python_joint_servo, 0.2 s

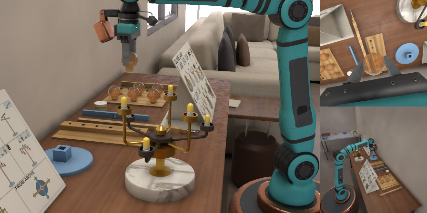R joints -36 6 83 0 91 22, 588 386 281, 0 0 -100, -24 97 0, 57. Base. Camera -48 1437 537, 42 -85 -32, -89 -45 2
arm.servo_j([-0.634, 0.099, 1.445, -0.005, 1.595, 0.387])
arm.gripper.move(0.057)
base.move(0.000, 0.000, 0.000)

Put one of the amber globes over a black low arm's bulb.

arm.servo_j([-0.737, 0.112, 1.402, -0.001, 1.635, 0.498])
arm.gripper.move(0.053)
